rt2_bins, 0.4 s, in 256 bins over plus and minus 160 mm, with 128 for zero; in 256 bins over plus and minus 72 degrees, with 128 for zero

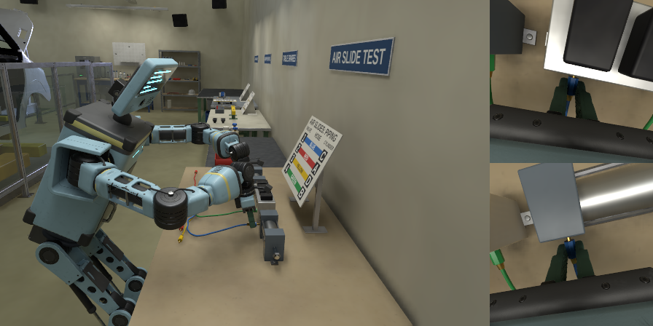R 614 -184 55, 22 1 -98, 0 -100 -1, 14. L 616 84 56, 20 1 -98, -1 -100 -1, 14. Base. Camera 507 -1296 634, 6 95 -30, 100 -6 3

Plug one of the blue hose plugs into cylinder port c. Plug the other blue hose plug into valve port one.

0 140 128 128 128 128 128 254 141 128 128 128 128 128 254 128 128 128
